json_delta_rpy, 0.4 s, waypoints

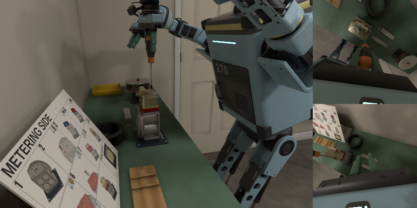R 466 -282 1212, 54 35 -77, 54 -84 0, 20. L 411 -64 1212, 1 -3 -100, 32 -95 3, 29. Base. Camera 556 735 1276, -19 -92 -35, -98 21 -3

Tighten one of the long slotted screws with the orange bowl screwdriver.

{"right": {"position": {"x": 0.0, "y": 0.3, "z": 0.4}}, "left": {"position": {"x": 1.7, "y": -4.3, "z": -3.4}, "rotation": {"roll": 1.4, "pitch": 0.4, "yaw": -9.6}, "grip": 0.10}, "base": {"forward": 0.1, "left": 0.1, "turn_left": 0.0}}
